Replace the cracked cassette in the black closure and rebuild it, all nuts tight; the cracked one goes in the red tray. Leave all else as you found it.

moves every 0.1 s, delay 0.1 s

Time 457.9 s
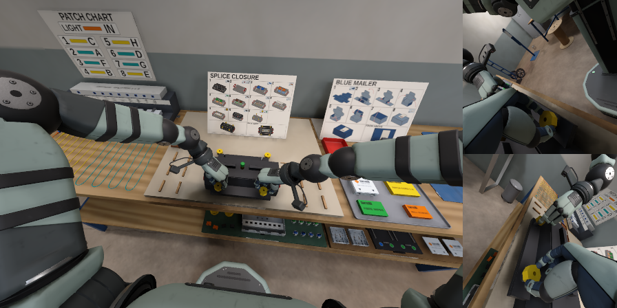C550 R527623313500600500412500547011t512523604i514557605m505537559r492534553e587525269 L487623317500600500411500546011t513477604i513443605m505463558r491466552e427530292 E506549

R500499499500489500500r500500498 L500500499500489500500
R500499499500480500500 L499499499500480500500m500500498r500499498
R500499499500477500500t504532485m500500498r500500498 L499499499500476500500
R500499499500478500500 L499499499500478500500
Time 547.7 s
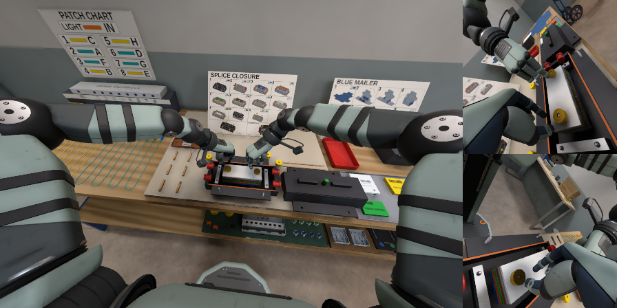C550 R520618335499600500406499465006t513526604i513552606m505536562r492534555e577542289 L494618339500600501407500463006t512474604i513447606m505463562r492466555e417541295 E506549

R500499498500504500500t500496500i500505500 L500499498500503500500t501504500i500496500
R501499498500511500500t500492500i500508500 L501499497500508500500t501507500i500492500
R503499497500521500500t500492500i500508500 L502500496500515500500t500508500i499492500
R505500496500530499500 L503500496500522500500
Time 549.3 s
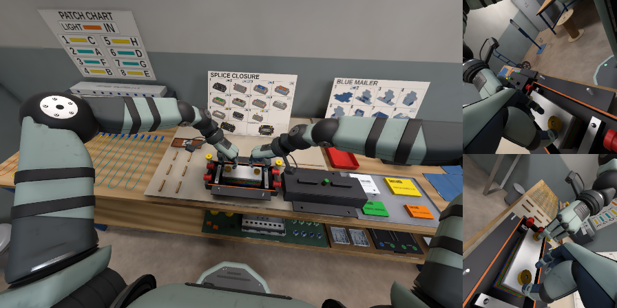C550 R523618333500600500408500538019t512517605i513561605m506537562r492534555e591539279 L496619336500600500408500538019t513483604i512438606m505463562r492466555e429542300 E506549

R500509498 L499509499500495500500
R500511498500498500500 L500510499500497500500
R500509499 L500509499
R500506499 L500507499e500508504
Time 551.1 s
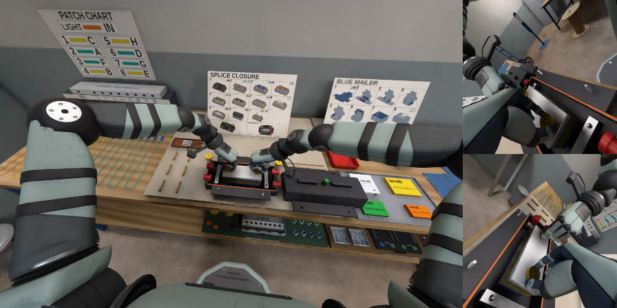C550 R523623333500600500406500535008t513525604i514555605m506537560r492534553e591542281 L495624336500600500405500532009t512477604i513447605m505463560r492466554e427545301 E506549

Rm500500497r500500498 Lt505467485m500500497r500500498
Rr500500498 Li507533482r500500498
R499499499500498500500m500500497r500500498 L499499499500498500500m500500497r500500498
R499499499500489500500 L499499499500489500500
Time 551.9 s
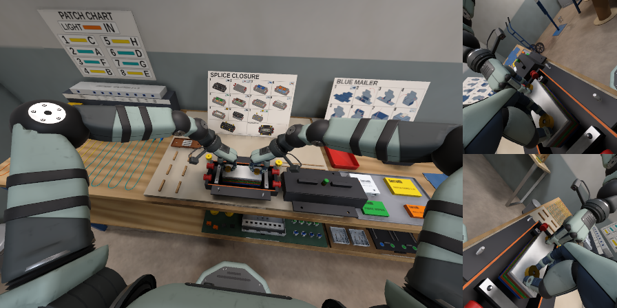C550 R523623334500600500400500505007t519526604i513555605m506537554r492534549e587543284 L496624335500600500400500503008t506476604i514447605m506463554r492466549e421545299 E506549

R499499499500483500500 L499499500500483500500t513468485r500499499
R499499498500486500500 L499499500500486500500
R499499498500487500500t492531484r499501499 L499499501501487500500
R499499497500487500500 L498499501501487500500t517467485i505531483r500499499
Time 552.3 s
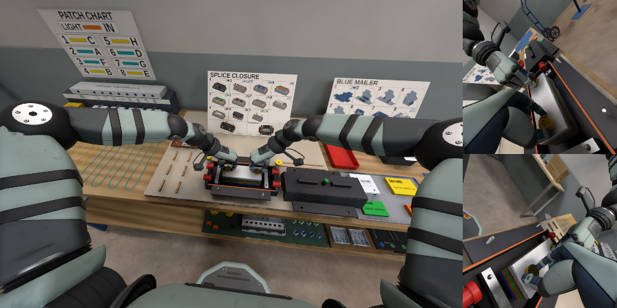C550 R523623334500600500401500484007t522527604i512555605m506538553r492535548e582543287 L496624335500600499402500482008t503476603i515448605m506462553r492465548e419544298 E506549

R499499497500487500500t490531485i506468483 L498498501501487500500
R499499497500487499500 L498499501500486500500t520467484
R499499497500488499500 L498499501500486500500e498502500
R499499498500488500500t489531485 L498498501501487500500
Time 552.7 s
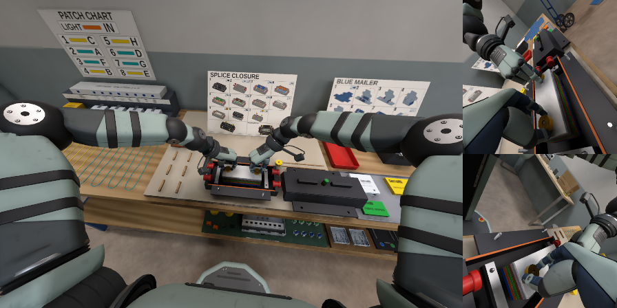C550 R523623334500600500405500469007t520526604i513555605m506538553r491536547e579543288 L496624335500600499406500467008t503476603i515448605m506462553r492464547e418544297 E506549

R499499499499488500500 L498499500501488500500t521466483
R499499500500492500500t500531485 L499499499500492500500
Rt507530486 Lt514466483i506530484
Rt511530486i503470484 Lt506467484
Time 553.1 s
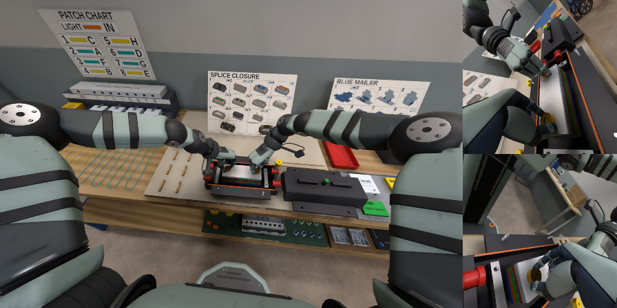C550 R523623333500600499410499456006t503527603i515553605m506538553r491536547e576543290 L495624336500600500411500454008t521475604i513448605m506462553r492464547e417544297 E506549

Lt501469485
Rt512528488i502473487 L503499495t498472488i506528486
R499498501501499500500t512523491i502477490 L501499496499499500500t498477491i505524489
R499498500501494500500t512520493i501480492 L500499497499494500500t497480493i504521492
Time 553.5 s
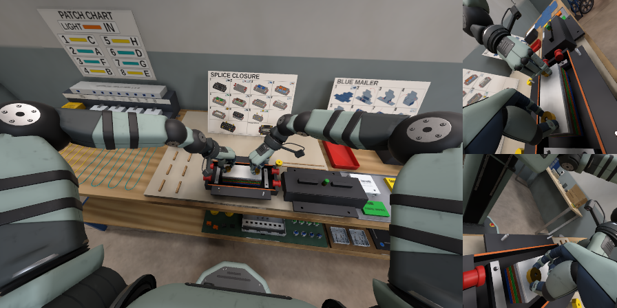C550 R523623333500600499410499456006t504527603i516553605m506538553r491536547e576543290 L495624336500600500411500454008t522475604i513448605m506462553r492464547e417544297 E506549

R500498500501479500500t511519494i502482493 L500499498500480500500t496483494i503519493
R500498499501464500500t507518494i502484494 L500499497500465500500t496484495i503517494
R500498498500454500500t505516495i499485495 L501499497500455500500t496486495i503516494
R500498498500450500500t505515495i500487495 L502499497499452500500t496487496i502515495e546482506
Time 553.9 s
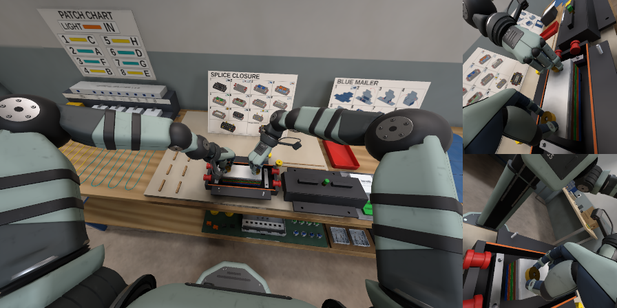C550 R523623333500600500439500420009t512524604i513554605m506538553r491536547e563545294 L495624336500600500440500420009t519476604i513447606m506462553r492464547e424539297 E506549

R500498498500454500500t503515496i502487496 L502499498500455500500
R500498498500462500500t501514496 L501499498500462500500t498487496i502514495
R501498498500477499500i502487496 L501498498501477500500
Ri502488496 Lt500487497i502513496
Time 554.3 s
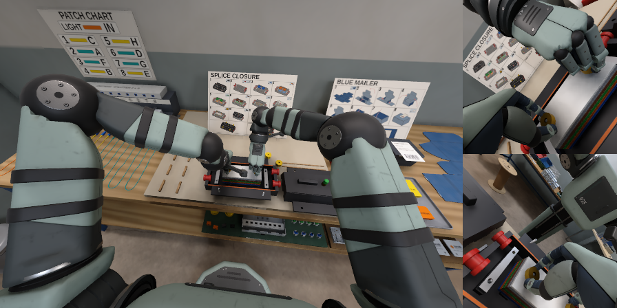C550 R523624333500600500489500401010t513524605i513555605m506538553r491536547e547548295 L495624336500600500488500401010t515477604i513447605m506462553r492464547e442534298 E506549

L501499499500498500500
Rt501514496
Rt500511497i501490497 Lt501489497i502510497
Rt500504499i500496499 Lt500496499i500504499
Rt500499500i500501500 L501499498t500501500i500499500
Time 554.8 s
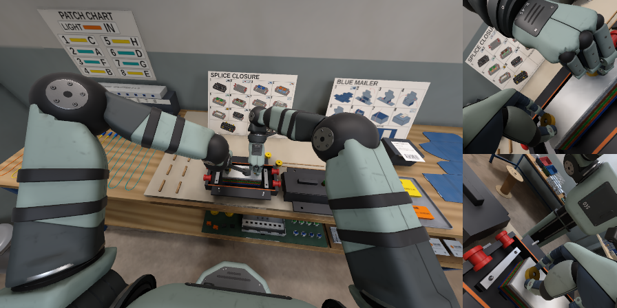C550 R523624333501600500490500401011t513523605i513556605m506538553r491536547e547548295 L495624336500600500490500400012t515478605i513446606m506462553r492464547e443534298 E506549

R500499499 L501499498500501500500
R500499500i500501500 L500499498t500501500
R500499499500501501500t500499500 L500499498i500500499
Rt500497500i500502500 L500499498500501500500t500503500i500498500
R501500499500503500500t500494500i500505500m500499502r500499502 L500499498500502500500t500506500i500493500m500500502r500501502
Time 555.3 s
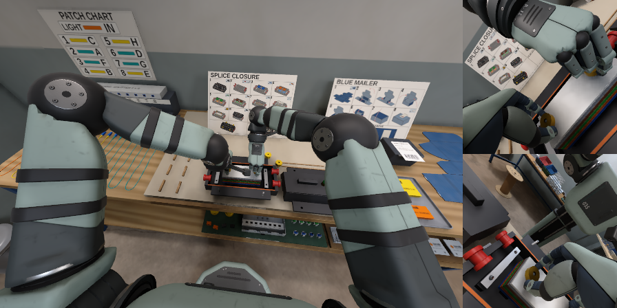C550 R523623334500600500489500401013t513522605i513558605m506538553r491536547e547548296 L495624336500600500489500401014t515479605i513445606m506462553r492464547e442534298 E506549

R500500499500506500500m500499506r500499504 L500499499500506500500t499504500i500492500m500501506r500501504
R500500499501519500500t500497500i500502500m500498506r500499504 L500500499500519500500t498501500i500496500m500502506r500501504
R500499499501534500500m500500505r501499505 L499500499500534500500m500501506r500501505
R501499499500545500500m500500504r501499504 L499499500500545500500i500501500m500500504r500501504e445521499
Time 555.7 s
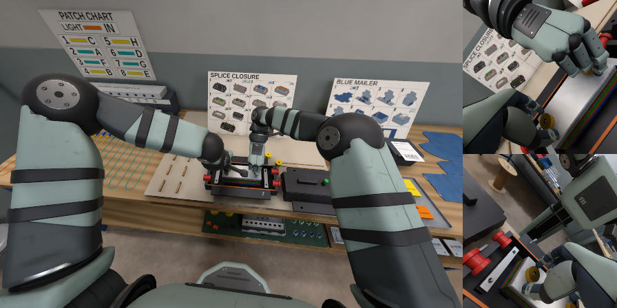C550 R523624334500600500470500405019t513517605i513562605m506536558r491535551e554547295 L495624336500600500470500405020t513483605i512437606m506464559r492466551e432536298 E506549

R500500498500549500500r500499503 L499499500500549500500r500500504
R501500498500551500500m499500502r500500502e553497488 L500499500501551500500r500500502
R501499499500552500500 L500499499501553500500
R502499499500553500500 L501500499500554500500
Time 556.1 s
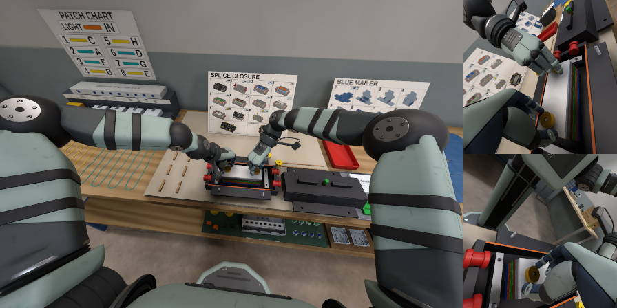C550 R523623334500600500415500448020t512517605i513562605m505536562r492534555e576544290 L495624336500600500415500447020t513483605i513438606m506463562r492466555e418543297 E506549

R501499499501553500500 L501500500500554500500
R501499499501552500500 L501500499500553500500m500500501
R500499499500553500500 L500499498500553500500
R500499499500553500500e515497488 L500500498500553500500
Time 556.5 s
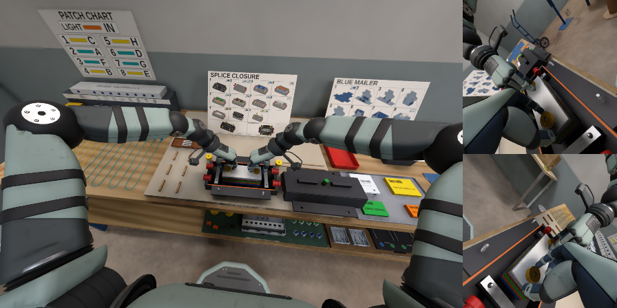C550 R523623334501600500401501512020t513517605i513562605m505536562r492534555e588543284 L495624336500600500401500512020t513483605i513438606m506463562r492466555e423545300 E506549

R500499499501553500500 L500500498500553500500
R500499500501553500500 L501500498500553500500
R499499500501553500500 L500500498500553500500
R499498500501553499500 L499500497500553500500
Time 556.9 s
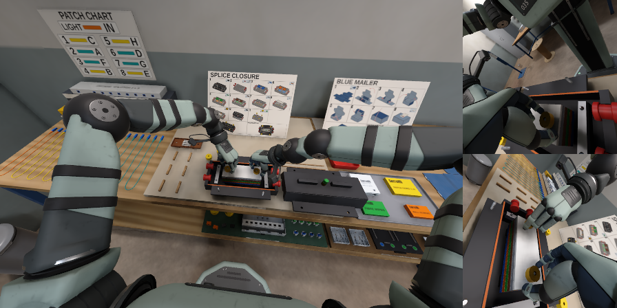C550 R523623334500600499444501583020t513517605i513562605m505536562r492534555e586537281 L495624336500600500444500583020t513483605i513438606m506463562r492466555e449545305 E506549

R499498499501553499500 L499499497501553500500
R498498499501547500500e443490513 L500499498501547501500
R498499500501539500500 L500499498500539501500
R499500499500525500500 L500500498500524501500e519508497
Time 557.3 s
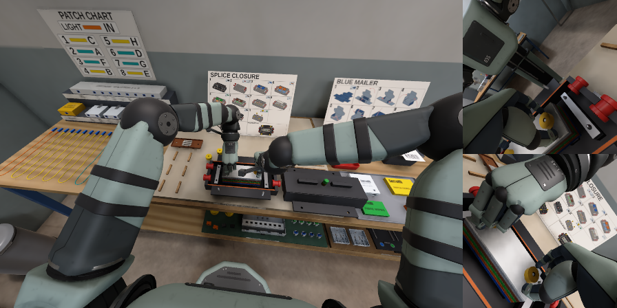C550 R523623334500600500504500600020t512517605i513562605m505536562r492534555e569532285 L495624336501600500505500600020t513483605i513438606m506463562r492466555e466546303 E506549

R500500499500511499500 L500500499500509500500
L499500499500501500500
hold
hold
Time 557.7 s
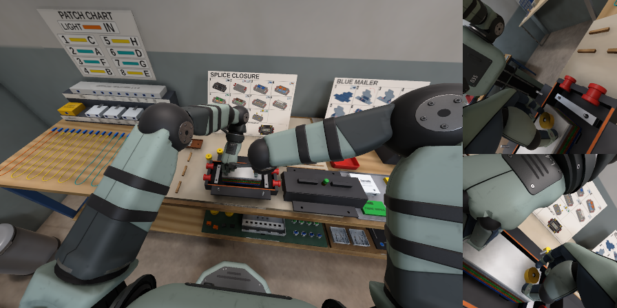C550 R523623334500600500527500596020t512517605i513562605m505536562r492534555e560532286 L495624336500600500527500596020t513483605i513438606m506463562r492466555e471547302 E506549

hold
hold
R499499499
L500499498
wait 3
